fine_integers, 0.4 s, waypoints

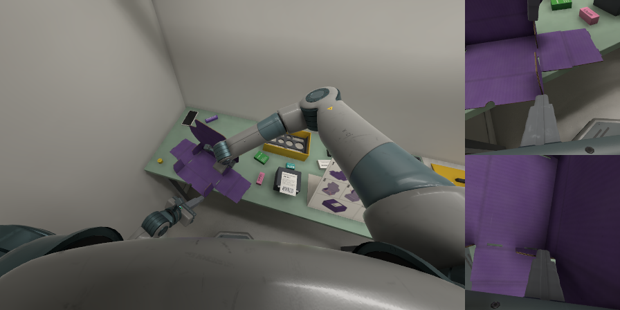R 521 51 80, 31 0 -95, 80 -55 26, 0. L 347 174 34, 58 -40 -71, -56 -83 0, 0. Base. Head 3 57. Camera 121 4 807, 54 3 -84, 5 -100 0
52109,5128,7971,26038,14118,4150,0,34701,17376,3392,25931,-7963,10724,0,0,0,0,492,9989

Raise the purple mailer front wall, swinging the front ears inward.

51809,5256,6895,26166,14205,3997,0,35858,16677,3494,25870,-8063,10688,4,11,4,4,497,9988
